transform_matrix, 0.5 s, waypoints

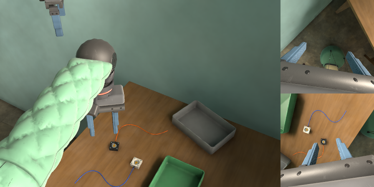R 756 -78 110, -1 -14 -99, -100 -3 1, 48. L 646 267 231, 0 0 -100, 0 -100 0, 110. Camera 786 -602 733, 9 72 -69, 99 -12 0
right matrix: 0.031 -0.999 -0.009 0.756 -0.990 -0.030 -0.136 -0.078 0.135 0.013 -0.991 0.110; gripper: 0.048
left matrix: 1.000 0.000 -0.002 0.646 0.000 -1.000 -0.001 0.267 -0.002 0.001 -1.000 0.231; gripper: 0.110

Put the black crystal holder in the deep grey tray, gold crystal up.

right matrix: -0.231 -0.972 -0.036 0.778 -0.960 0.234 -0.154 -0.057 0.159 -0.001 -0.987 0.067
left matrix: 1.000 0.000 -0.001 0.646 0.000 -1.000 0.000 0.266 -0.001 0.000 -1.000 0.231
